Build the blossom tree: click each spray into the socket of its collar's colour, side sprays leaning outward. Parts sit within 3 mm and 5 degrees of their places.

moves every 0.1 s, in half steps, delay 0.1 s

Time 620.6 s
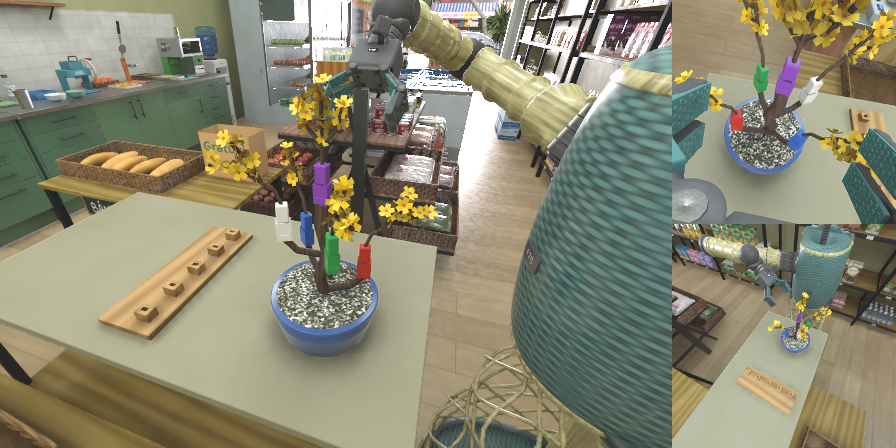C532 R509533388466566433411500545112e600522517

R535462567
R529468554
R521476540
R513486526
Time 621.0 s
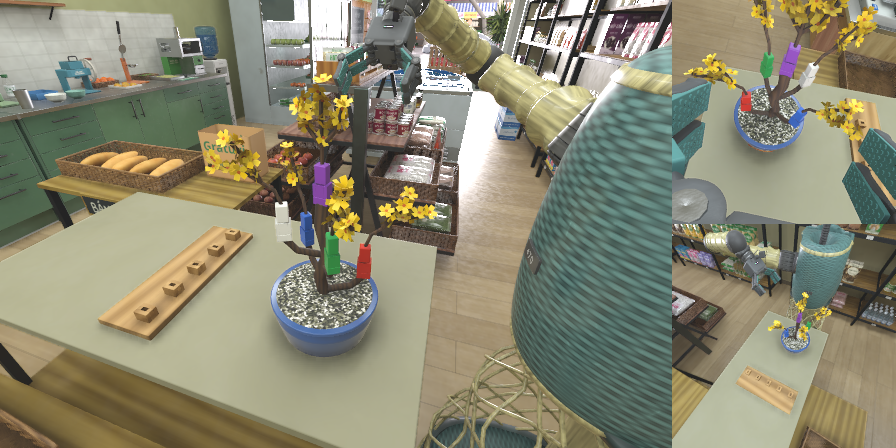C532 R516525401466566433411500545112e616526520

hold
hold
hold
hold
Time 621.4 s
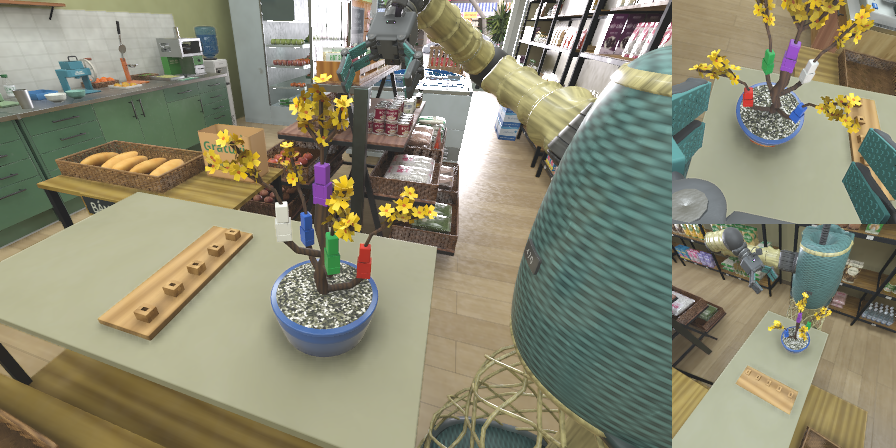C532 R517524404466566433411500545112e619527520

hold
hold
hold
hold
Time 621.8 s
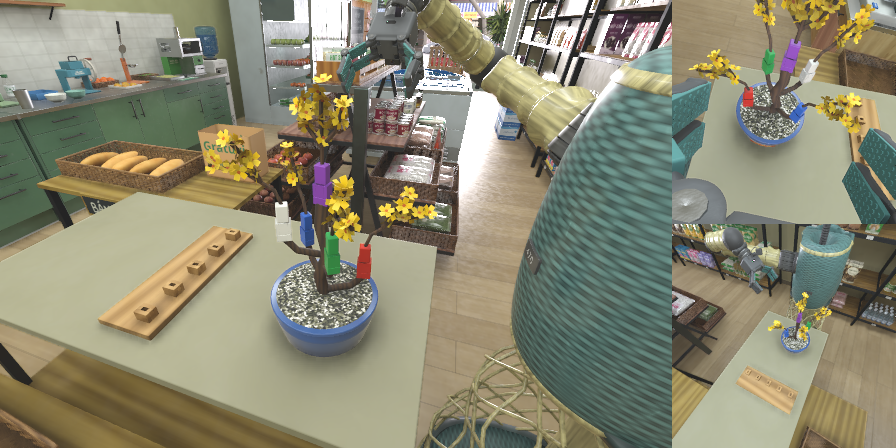C532 R517524404466566433411500545112e619527520

hold
hold
hold
hold
